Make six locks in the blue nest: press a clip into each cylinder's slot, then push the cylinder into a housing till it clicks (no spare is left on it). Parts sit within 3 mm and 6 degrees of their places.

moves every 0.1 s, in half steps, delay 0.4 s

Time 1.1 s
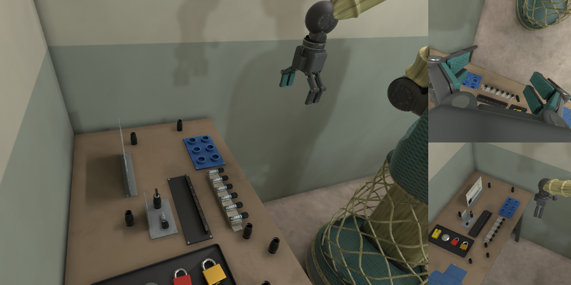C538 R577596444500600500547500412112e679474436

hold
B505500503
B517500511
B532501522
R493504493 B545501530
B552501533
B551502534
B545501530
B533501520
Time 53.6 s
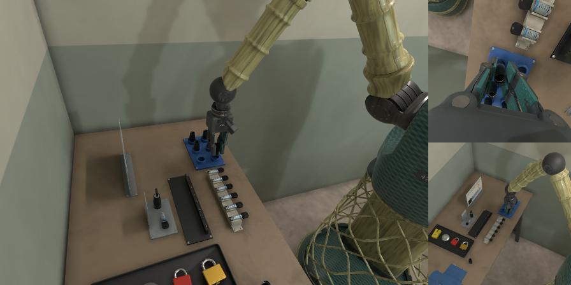C538 R515653438499600500406499465021e582495443

R501508499
R500512500
R500512500
R500510500
R500508500
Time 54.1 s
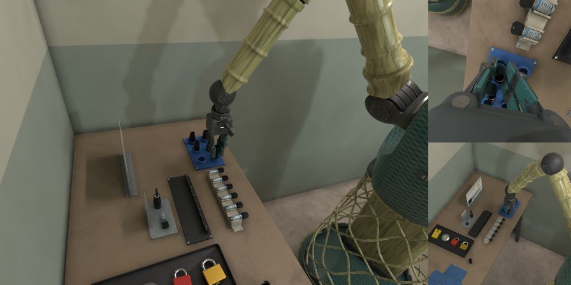C538 R515655438499600500406499465021e580496443

R500508500
R500508500
hold
R500500500
hold
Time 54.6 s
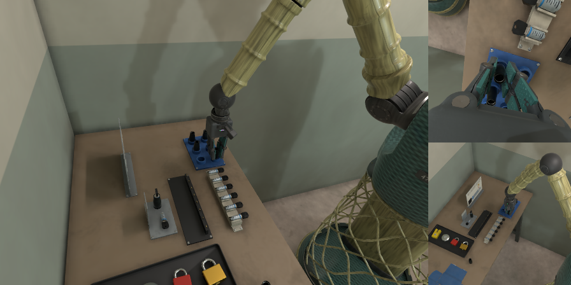C538 R515659438499600500406499465021e578498443

hold
hold
hold
hold
R500500500500500500519
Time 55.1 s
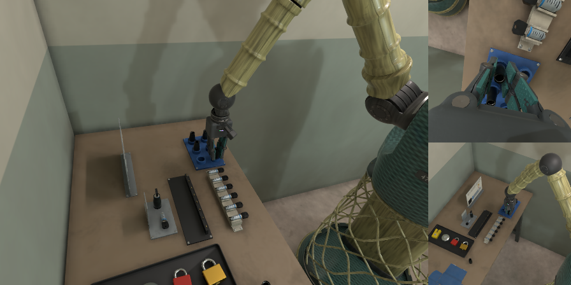C538 R515659438500600500406500465021e578498443

hold
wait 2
R503488497
R503468494
R508454476
R516452443500498500500
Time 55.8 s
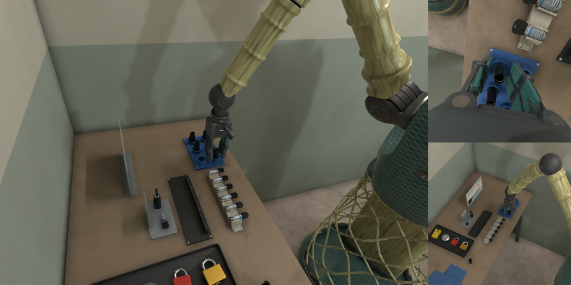C538 R515659438500600500406500465040e578498443

R523462412501494499500
R525478394501492499500
R528490388500492500500e523494436
R528494388500494500500e521498440
R530494390499494499500e522500437
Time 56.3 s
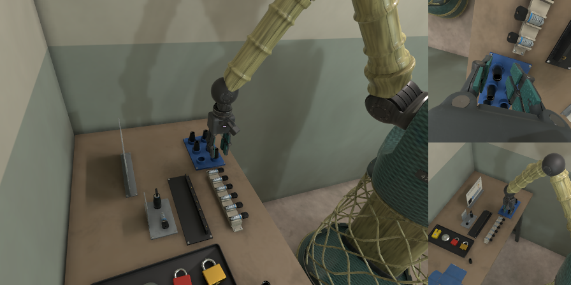C538 R517651432500600500406499465040e584493439

R528496388499492499500e523502436
R528496388499492501500e523504439
R528496388499494501500
R528494388499494499500
R528494388499492499500
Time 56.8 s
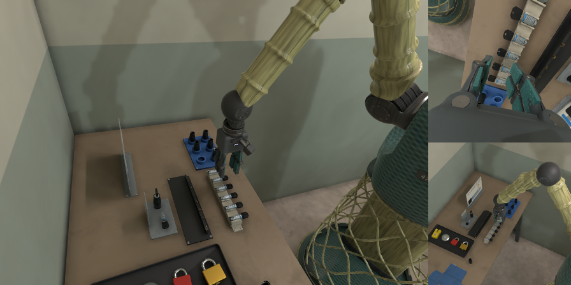C538 R523647405500600501409500459040e592491420

R528496388499492499500
R528494388499494499500
R528494388499494501500e525514447
R528494388499492501500
R528494388499492499500
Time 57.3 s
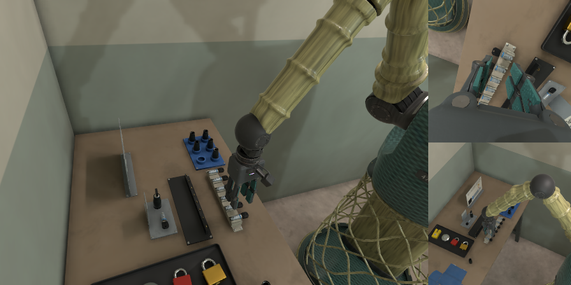C538 R532646371500600501412500452040e599493402

R528496388499494499500
R527498395499494501500
R525504408499494501500
R518512433499494499500
R508522464
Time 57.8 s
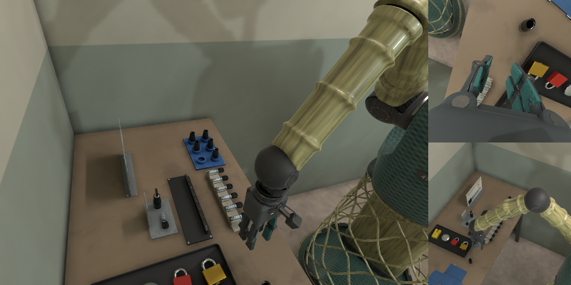C538 R539644341500600501416501446040e607498385

R501524489
hold
R501502501499500501500
hold
R500500500
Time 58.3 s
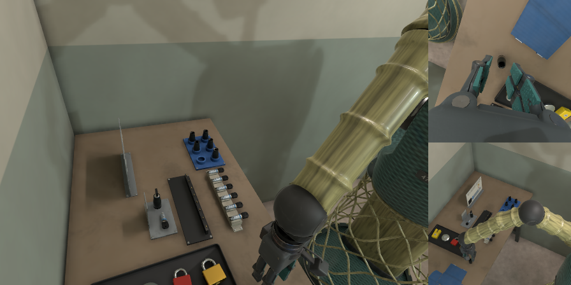C538 R545647319501600501418501442040e611504373

R499506499
R500520500
R500536500
R499546499
R500544497
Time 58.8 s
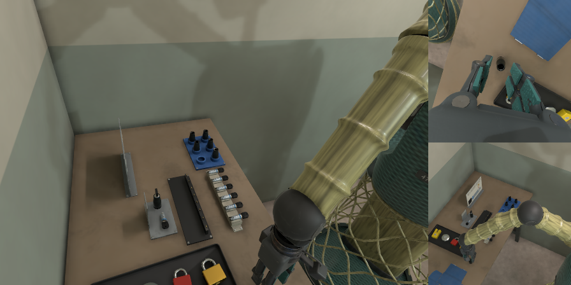C538 R545648319500600500418500442040e610505373

R500532497499500501500
R500518500
R500508500
hold
hold
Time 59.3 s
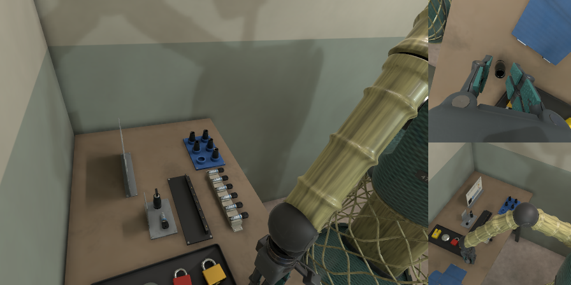C538 R545658319501600500418501442040e607510369

hold
R501498501500500500460
hold
hold
hold
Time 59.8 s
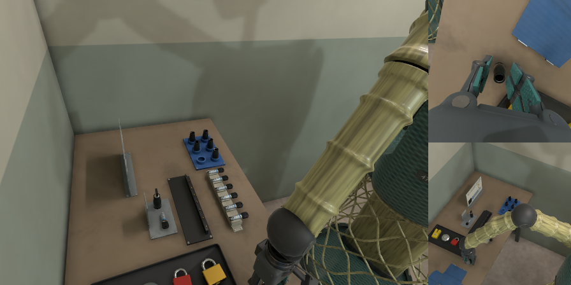C538 R544661318500600500418500442040e606511368

R500490500
R500468503e508482515
R493448519500502500500e511466530
R482436549500504500500e508456547
R471446578500506500500e496456558
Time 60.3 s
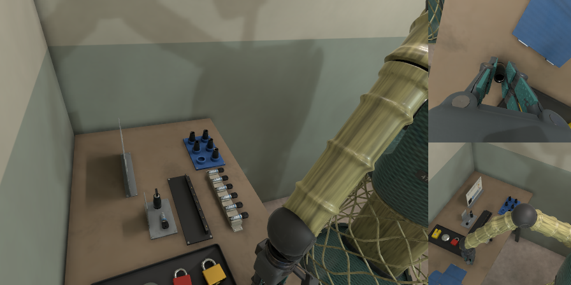C538 R545660319500600500418500442021e606511368

R462470599500506500500e480466561
R460490608501506499500e471476561
R459498610501508499500e469482558
R459496610503508500500e472482558
R459494610501506501500e472484558
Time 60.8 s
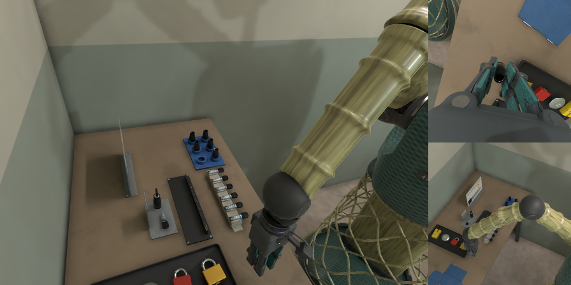C538 R540647331499600499416499445021e607502378

R459496610501506501500e473486560
R459496610500508500500
R459496610501508499500
R459496610503508500500
R459496610501506501500
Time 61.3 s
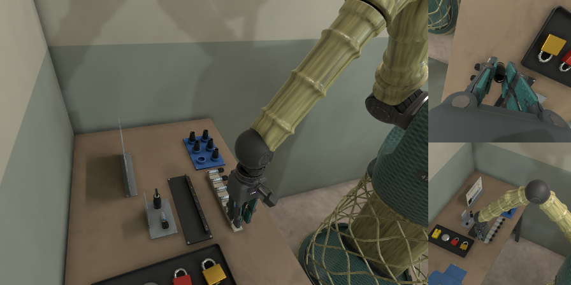C538 R528646362500600499413499451021e598497396

R459496610501506501500
R458494611501508501500
R458496608503508500500e475500565
R458496608503508500500e474502567
R459496610500508500500e477504564
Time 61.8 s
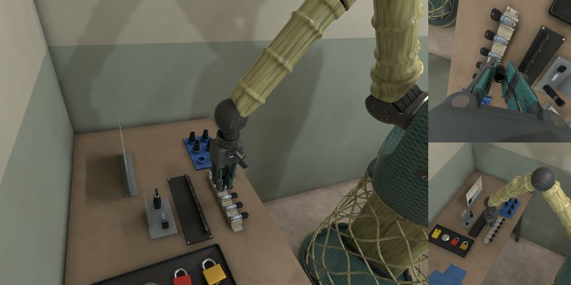C538 R518645389500600499410500456021e591494414

R462502601500506500500e476508557
R469518585501504501500e472516544
R477530558501504501500e470522527
R489536526e474522510
R498526507e482516498
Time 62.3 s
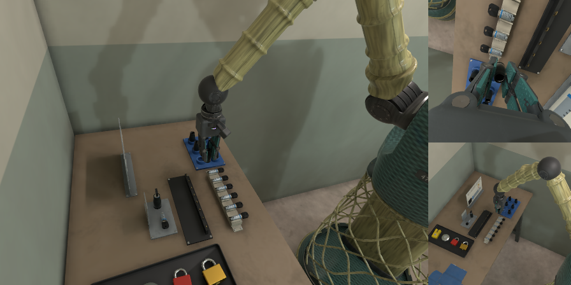C538 R506645423500600499407500463021e584494433

R501512499e492506494
Re497502497
hold
hold
hold
